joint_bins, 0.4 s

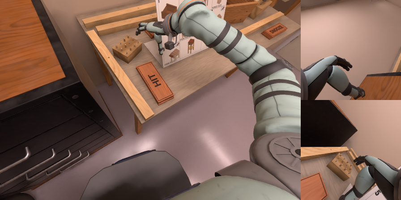R joints 63 64 -33 110 82 -71 40, 610 -181 842, 16 8 -98, 82 55 18, 81, tips 13 -23 96, 18 102 96, 3 102 97. L joints 67 110 -34 131 46 -38 90, 571 264 1055, 68 -19 -71, -68 18 -71, 64, tips 13 -1 104, 18 -78 105, 3 -78 106. Torso joints 110. Base. Head -19 47. Camera 227 -25 1184, 37 -22 -90, -31 -95 10

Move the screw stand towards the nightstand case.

176 69 100 31 146 112 83 255 128 128 128 128 128 128 128 128 128 128 128 128 128 128 128 128 204 128 128 128 128 128 128 128 128 128 128 128 128 128 128 128
